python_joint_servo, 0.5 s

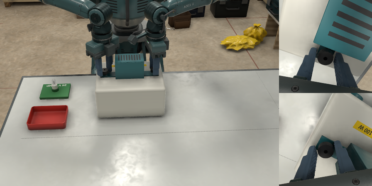R joints 116 26 -111 95 -68 79 20, 467 -93 146, 1 0 -100, -67 74 -1, 33. L joints 111 26 -105 94 108 -83 -16, 468 83 147, 1 0 -100, -99 -16 -1, 33. Torso joints 252. Base. Camera 1488 -36 790, -81 5 -59, 6 100 0
right.servo_j([2.017, 0.450, -1.945, 1.652, -1.187, 1.380, 0.357])
right.gripper.move(0.033)
left.servo_j([1.939, 0.445, -1.838, 1.636, 1.890, -1.447, -0.286])
left.gripper.move(0.033)
torso.move(0.252)
base.move(0.000, 0.000, 0.000)

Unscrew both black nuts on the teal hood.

right.servo_j([2.112, 0.404, -2.077, 1.647, -1.083, 1.296, 1.395])
left.servo_j([1.873, 0.463, -1.750, 1.642, 1.830, -1.502, -1.349])
